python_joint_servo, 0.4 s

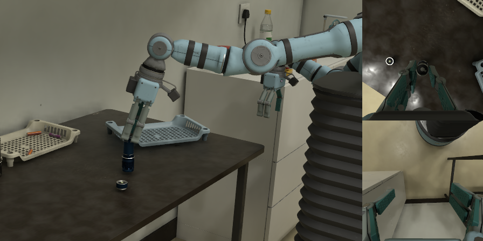R joints 34 0 80 2 -114 2, 458 -208 753, 0 3 -100, 3 100 3, 111. L joints 64 36 31 14 -84 5, 520 549 847, 22 16 -96, 58 -81 0, 27. Torso joints 268. Camera -329 1736 1314, 49 -82 -28, -85 -52 6
right.servo_j([0.597, 0.005, 1.402, 0.033, -1.996, 0.038])
right.gripper.move(0.111)
left.servo_j([1.115, 0.627, 0.550, 0.241, -1.461, 0.087])
left.gripper.move(0.027)
torso.move(0.268)

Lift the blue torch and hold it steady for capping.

right.servo_j([0.643, 0.044, 1.319, 0.271, -1.921, 0.269])
right.gripper.move(0.060)
left.servo_j([1.008, 0.581, 0.944, 0.298, -1.714, 0.149])
left.gripper.move(0.019)
